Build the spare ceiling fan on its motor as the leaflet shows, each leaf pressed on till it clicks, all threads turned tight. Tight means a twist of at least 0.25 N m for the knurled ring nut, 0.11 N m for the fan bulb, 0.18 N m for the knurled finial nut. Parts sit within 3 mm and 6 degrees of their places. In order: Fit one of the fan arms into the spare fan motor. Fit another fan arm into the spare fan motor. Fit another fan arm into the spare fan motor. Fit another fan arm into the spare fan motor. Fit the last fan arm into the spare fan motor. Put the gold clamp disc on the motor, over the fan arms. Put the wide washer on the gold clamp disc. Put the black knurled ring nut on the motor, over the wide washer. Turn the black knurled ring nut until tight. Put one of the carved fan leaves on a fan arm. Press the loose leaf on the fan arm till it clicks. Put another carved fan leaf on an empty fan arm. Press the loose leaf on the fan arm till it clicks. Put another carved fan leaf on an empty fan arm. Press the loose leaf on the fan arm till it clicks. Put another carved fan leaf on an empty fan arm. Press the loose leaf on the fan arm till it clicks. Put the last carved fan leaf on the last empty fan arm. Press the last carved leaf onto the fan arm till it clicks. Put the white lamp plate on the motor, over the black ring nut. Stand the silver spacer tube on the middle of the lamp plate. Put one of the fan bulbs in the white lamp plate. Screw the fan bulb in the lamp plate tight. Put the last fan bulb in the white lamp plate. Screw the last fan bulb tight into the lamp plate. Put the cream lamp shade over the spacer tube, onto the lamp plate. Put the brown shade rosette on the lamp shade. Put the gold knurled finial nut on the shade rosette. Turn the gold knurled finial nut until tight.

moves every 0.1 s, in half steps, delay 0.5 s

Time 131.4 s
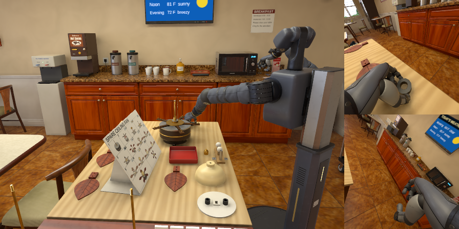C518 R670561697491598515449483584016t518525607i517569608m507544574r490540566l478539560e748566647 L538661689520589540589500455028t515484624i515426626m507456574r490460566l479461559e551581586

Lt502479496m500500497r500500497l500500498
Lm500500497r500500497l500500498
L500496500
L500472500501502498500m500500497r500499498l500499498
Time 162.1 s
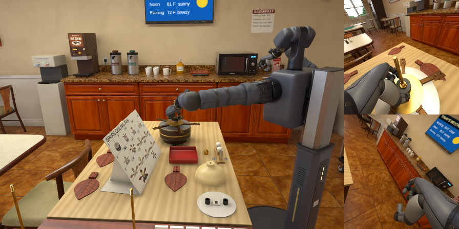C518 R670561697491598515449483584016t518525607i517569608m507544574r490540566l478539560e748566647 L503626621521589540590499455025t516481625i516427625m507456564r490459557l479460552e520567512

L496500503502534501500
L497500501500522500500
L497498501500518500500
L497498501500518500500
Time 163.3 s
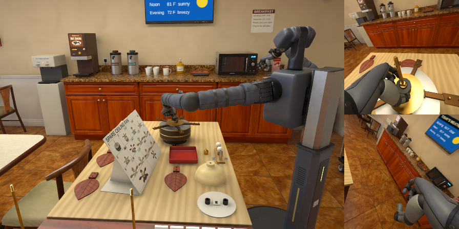C518 R671561697491598515449483584016t518525607i517569608m507544574r490540566l478539560e748566647 L503626622541589519541500409025t517481625i516427625m507455563r490458556l478458551e520570516

L497500505500558500500
L498500508498574499500
L501500507498570499500
L502500505500558500500t497479495r500499500
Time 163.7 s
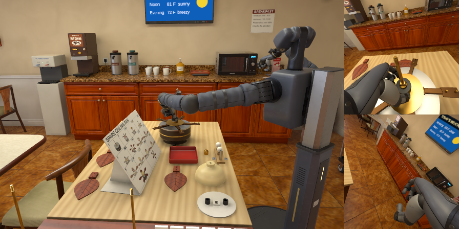C518 R671561697491598515449483584016t518525607i517569608m507544574r490540566l478539560e748566647 L503626622544589513528500404025t517481625i516427625m507455563r490458556l478458551e520573520

L501498503500544500500
hold
hold
L500498500498502499500
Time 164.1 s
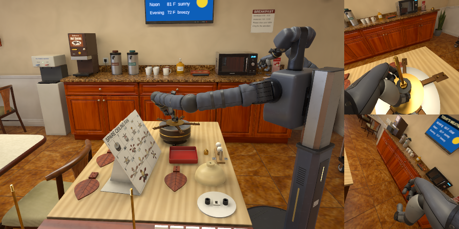C518 R671561697491598515449482584016t518525607i517569608m507544574r490540566l478539560e748566647 L503626622545589494486500401025t517481625i516428625m507455563r490458556l478458551e521577535

hold
hold
hold
Lt499488498i501511498
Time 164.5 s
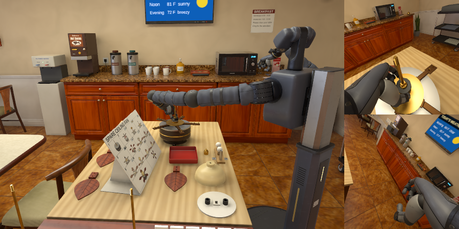C518 R671561697491598515449483584016t518525607i517569608m507544574r490540566l478539560e748566647 L503626622542589484463501407025t517481624i516427625m507455563r490457556l478458551e526576554

L498496499500496500500t500499500i500501500
L498496499499480502500t500501500i500499500
L497496496498462499500t500502500i500498500
L499498493498444499500t500502500i500496500
L499498493500430500500t500504500i500495500m500501502r500501502l500501501e478492371
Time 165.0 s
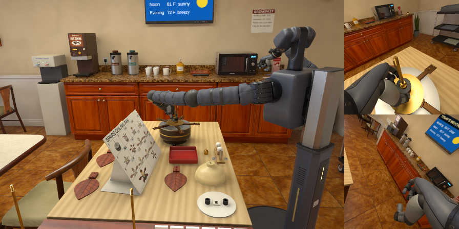C518 R671561697491598515449483584016t518525607i517569608m507544574r490540566l478539560e748566647 L503626622542589483462500407025t517481624i516427625m507455563r490457556l478458551e526576555

L502498492500422500500m500501506l500501504
L505500491501426498500t499501500i499498500m500502507r500502506l500501503
L504500493503436499500i499499500m500501507r500501504l501501505e498474427
L503502495500442500500m500500505e500470448
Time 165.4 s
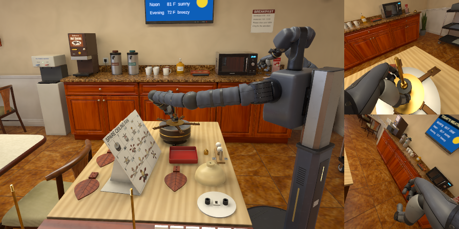C518 R670561697491598515449483584016t518525607i517569608m507544574r490540566l478539560e748566647 L503626623544589489476500403029t516484625i516425625m507455563r490457556l478458551e523577545

L503500495500442500500m500499504r500500502l500500503
L505500496500444500500r500500502l500500502
L504498497501446498500r500500502
L504500497500446500500r500500502e500490491
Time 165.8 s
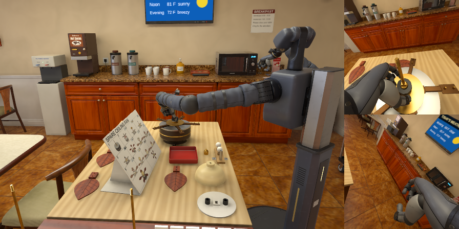C518 R670561697491598515449483584016t518525607i517569608m507544574r490540566l478539560e748566647 L503625622544589512529499404034t516488625i516420625m507456568r490459559l478460554e520574521

L504500497500444500500r500500502l501500501
L504500497500436500500
L504500497500426500500l500501501
L504498500502418501500
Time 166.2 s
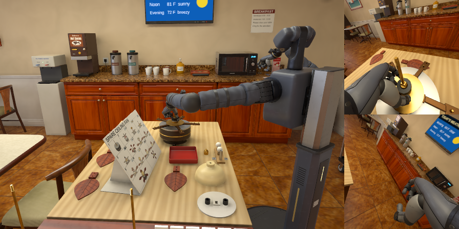C518 R670561697491598515449483584016t518525607i517569608m507544574r490540566l478539560e748565647 L503626621534589529566499425034t516487625i515420625m507456574r490459563l478460558e520569511

L506500501500406500500e497520587
L508500502500394500500
L509500505499390502500e513524634
L509502505497398501500e522520629
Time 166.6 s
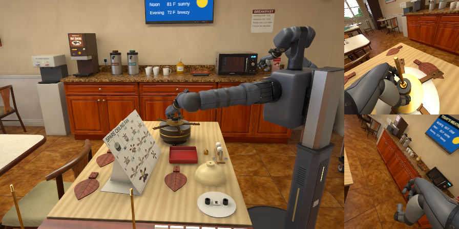C518 R670561697491598515449483584016t518525607i517569608m507544574r490540566l478539560e748566647 L504626621519589541591499459034t516487625i515420625m507456574r490459565l479460559e520568511

L509500505498416499500
L506500501498440499500
L503502499496470498500
L501500498498492499500
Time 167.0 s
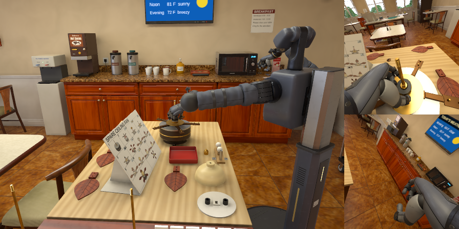C518 R670561697491598515449483584016t518525607i517569608m507544574r490540566l478539560e748566647 L504625621489589545597499526034t516487625i515420625m507456574r490459566l478461560e520573527

hold
L500500500
hold
hold
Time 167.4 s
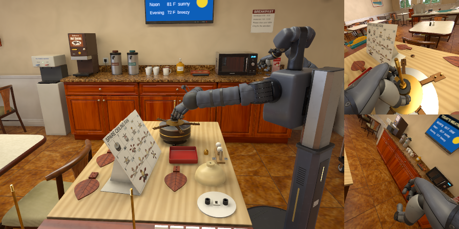C518 R671561697491598515449483584016t518525607i517569608m507544574r490540566l478539560e748566647 L504625621465589530563499577034t516487625i515420625m507456574r490459566l478461560e524577549

L499502502
hold
hold
hold
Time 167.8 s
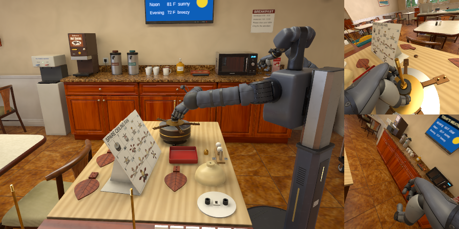C518 R670561697491598515449483584016t518525607i517569608m507544574r490540566l478539560e748566647 L504625621464589528561500580034t516487625i515420625m507456574r490459566l478461560e525577550

Lt499495499i500505500
L500502500
Lt500495500i500505500
L501502498500504500500t500501500i500505500
L499502497500524500500t500498500i500503500
L496502495500550500500t500490499i501510499m500500498r500500499l501499498
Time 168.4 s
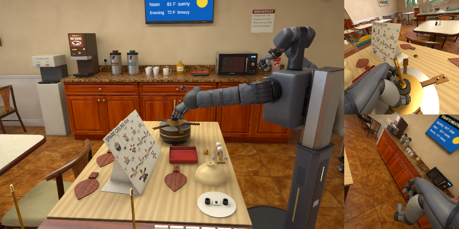C518 R670561697491598515449483584016t518525607i517569608m507544574r490540566l478539560e748566647 L504626621464589528561500579034t516487625i515420625m507456574r490459566l478461560e525577550

L493502496500578500500t501482497i502517496m500500497r500500497
L491500495500594500500t501480496i503519495m500500497l501499497e476470388
L494500494500578500500t501478495i503520495m500500497r500500497
L495498497500552500500t500478495m500500497r500500497l500500498
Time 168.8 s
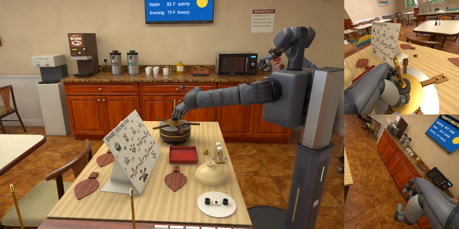C518 R670561697491598515449483584016t518525607i517569608m507544574r490540566l478539560e748566647 L504626621464589528562500579028t515483624i515425625m507456574r490459566l478461560e525578550

L496498500500538500500m500500497r500500497l500500498
L496498500502536501500m500500497r500500497l500500498
L496498498502536501500
L496498498500536500500m500500497r500499497l500499498
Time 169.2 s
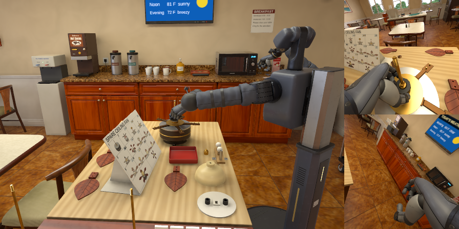C518 R671561697491598515449483584016t518525607i517569608m507544574r490540566l478539560e748566647 L504626621483589542593500538026t516482624i515428625m507456571r490459563l479460557e520574532

L496498500500532500500
L496500500500528500500m500500497l500499498
L496500500500526500500m500499498r499499499l500499498
L496500500500524500500
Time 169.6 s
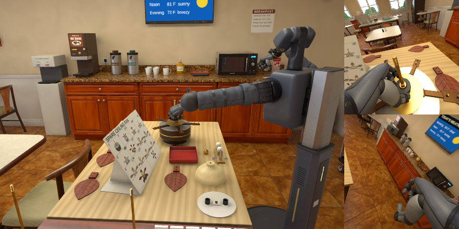C518 R671561697491598515449483584016t518525607i517569608m507544574r490540566l478539560e748566647 L504626621498589545600500505025t516482624i515428625m507456567r490459560l479460555e519572521

L496500500501524498500e500486487
L496500500501526498500
L496500500500526500500
L496500500500526500500
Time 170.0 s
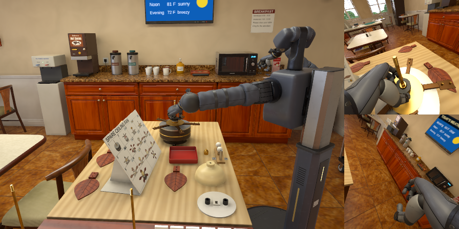C518 R670561697491598515449483584016t518525607i517569608m507544574r490540566l478539560e748566647 L504626621509589544598500480025t516482624i515427625m507456564r490458557l478459552e520570515

L496500500500532500500
L496500500500542500500
L495500502500548500500
L495500502500548500500t498479495r500499499
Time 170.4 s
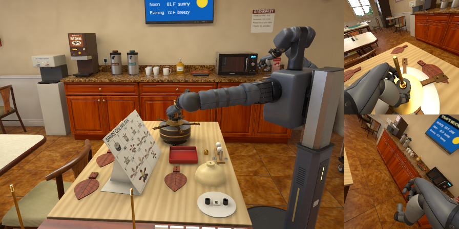C518 R670561697491598515449483584016t518525607i517569608m507544574r490540566l478539560e748566647 L503626621518589542592499462026t516482624i515427625m507455563r490458556l478458551e520568512

L494500503500550500500
L494500503500554500500
L495500504500556500500
L494500506500556500500e501542548
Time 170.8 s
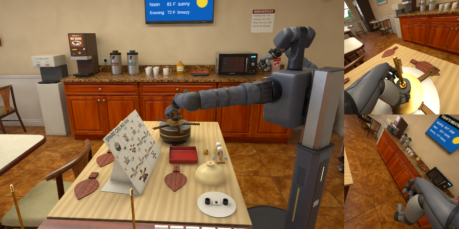C518 R670561697491598515449483584016t518525607i517569608m507544574r490540566l478539560e748566647 L503626622527589536580500440026t517481624i515427625m507455563r490458556l478458551e520567511

L495500504501550498500e503540549
L496500503501538498500
L496500503500530500500
L496500503500528500500
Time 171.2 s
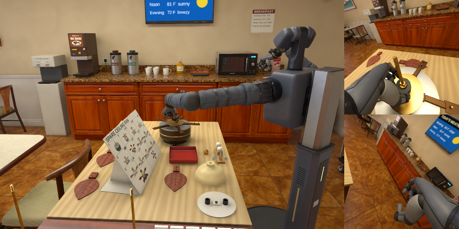C518 R671561697491598515449483584016t518525607i517569608m507544574r490540566l478539560e748566647 L503626622539589523552500415026t517482624i516428625m507455563r490457556l478458551e520569514

L496500503500526500500
L496500503498526499500
L496500503498526499500
L498500504500526500500
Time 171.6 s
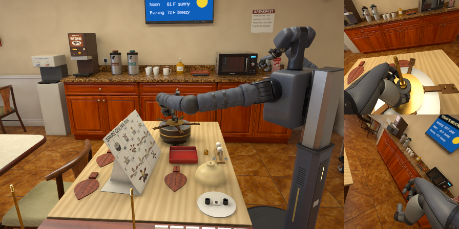C518 R671561697491598515449483584016t518525607i517569608m507544574r490540566l478539560e748566647 L503626622544589509519500402026t517482624i516428625m507455563r490457556l478458551e520575524

L498500504500528500500
L498500504500536500500
L497500505498544499500
L498500504498536499500
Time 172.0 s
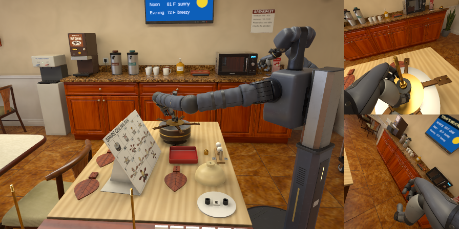C518 R671561697491598515449483584016t518525607i517569608m507544574r490540566l478539560e748566647 L503626622545589500500500400026t517482624i516428625m507455563r490457556l478458551e521577532

hold
L499500502500506500500
hold
hold
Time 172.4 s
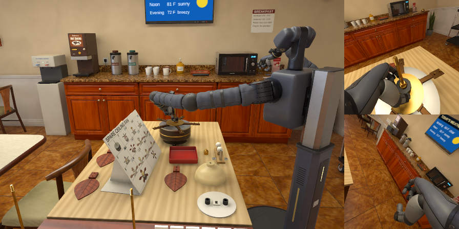C518 R671561697491598515449482584016t518525607i517569608m507544574r490540566l478539560e748566647 L503626622544589490478500403026t517482624i516428625m507455563r490457556l478458551e523577544

Lt497479496i502518496
L498498499t498490499i500509499
L498498499498496499500t500500499i500499500
L497498501498480499500t500502500i500499500
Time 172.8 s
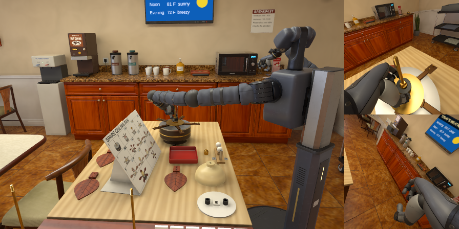C518 R671561697491598515449483584016t518525607i517569608m507544574r490540566l478539560e748566647 L503626622542589483462500407026t517482624i516428625m507455563r490457556l478458551e527576556

L496498498500462500500t500503500i500498500
L498496495500448500500t500503500i500497500
L500498491501434498500t500503500i500495500m500501503r500502502l500501502e475492376
L502498492501424498500t499501500m500501506r500501504l500501503e484484376
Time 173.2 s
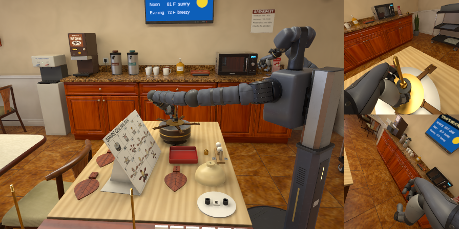C518 R671561697491598515449483584016t518525607i517569608m507544574r490540566l478539560e748566647 L503626622542589483462500408026t517482625i516427626m507455563r490457556l478458551e527576556

L504498493501428498500i499497500m500500506r500503505l501502506e493478399
L506500494502436501500t498499500m500500506r500501506l500501504e498472424
L503502495500440500500m499501505r500500504l500500503
L503500495501442498500r500499503l500500502
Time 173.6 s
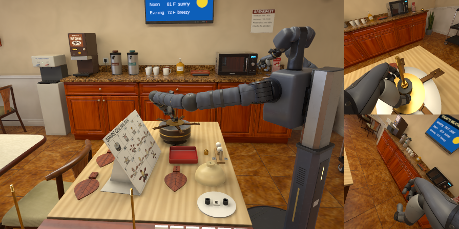C518 R670561697491598515449483584016t518525607i517569608m507544574r490540566l478539560e748566647 L502626623544589493486499401031t517486624i516425626m507455563r490457556l478458551e522578540

L505498496501444498500m500500502r500500502
L504498497500446500500r500500502l501500501
L504500497500446500500l501500501
L504500497500446500500r500500501e499494502
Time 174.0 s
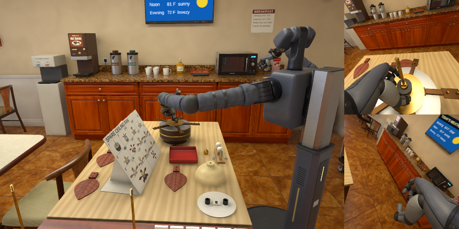C518 R670561697491598515449483584016t518525607i517569608m507544574r490540566l478539560e748566647 L503626622542589516537499407034t516487624i515420626m507456570r490460562l478460556e520573518

L504502497500438500500
L503500499502428501500l500501501
L504500500502418501500
L506498501500406500500
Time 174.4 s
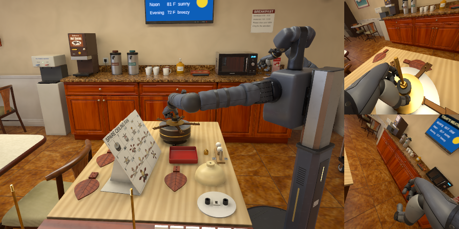C518 R670561697491598515449483584016t518525607i517569608m507544574r490540566l478539560e748566647 L503626621532589532571499430034t515487624i515420626m506456574r490459565l478460558e520569511

L508500502500396500500e501522609
L510500503500392500500e511524628
L509500505497394501500e522526629
L510502503496412498500e527522612
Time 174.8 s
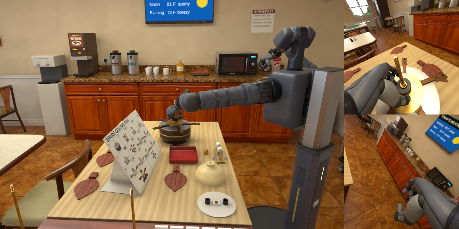C518 R670561697491598515449483584016t518525607i517569608m507544574r490540566l478539560e748566647 L503626621514589543595499469034t515487624i515420626m506456574r490459566l479461559e520569513

L508502502498436499500e525516581
L503500499498466499500
L501502498498488499500
hold
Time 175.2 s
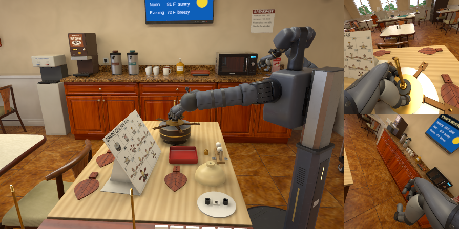C518 R670561697491598515449483584016t518525607i517569608m507544574r490540566l478539560e748566647 L504625621481588543591499541034t515487624i515420626m506456574r490460566l478461560e520574533

hold
Lt500495500i500505500
hold
L500502500t500495500i500505500
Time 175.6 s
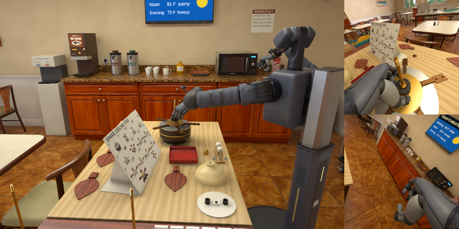C518 R670561697491598515449483584016t518525607i517569608m507544574r490540566l478539560e748566647 L504625621464589529562499579034t515487624i515420626m506456574r490460566l478461560e525577550

L500504500500504500500t500501500i500506500
L498502499500524500500t500501500i500506500
L495502497500550500500t500493499i501507499r500500499l500500499
L493502496500578500500t501485498i502514497m500500497r500500497l501500497
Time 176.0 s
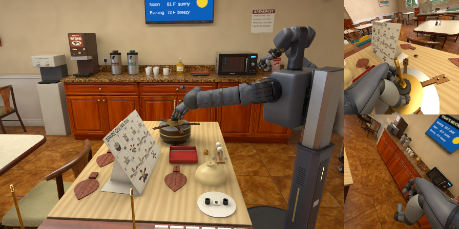C518 R670561697491598515449483584016t518525607i517569608m507544574r490540566l478539560e748566647 L504626621464589528561500580030t515484624i515423626m506456574r490460566l478461560e525578550

L491500495500598500500t502479496i503520495e475472380
L490500497500608500500m500500497r500500497l501499497e484466373
L491500500500608500500t501478496i502520495m500500497r500500497l501499497
L493500501501596498500m500500497
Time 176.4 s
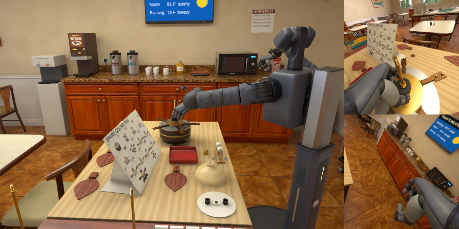C518 R670561697491598515449483584016t518525607i517569608m507544574r490540566l478539560e748566647 L504626621467589532570500571028t515484624i515426626m506456574r490460566l478461560e524577548

L493502501501584498500m500500497r500500497l500500498e503476438
L494502503501576498500
L495500502500564500500m500500497r500499497l500500498
L495502502500554500500
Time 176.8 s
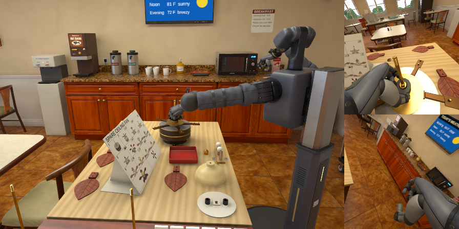C518 R671561697491598515449483584016t518525607i517569608m507544574r490540566l478539560e748566647 L504626621497589545600500507025t516482624i515428625m507456570r490460562l479461556e520572525

L494502503501550498500t500480495m500500497r500499498l500499498
L494502503501550498500
L494502503500552500500
L495500504500554500500t500479495m500499499r499499499l500499499
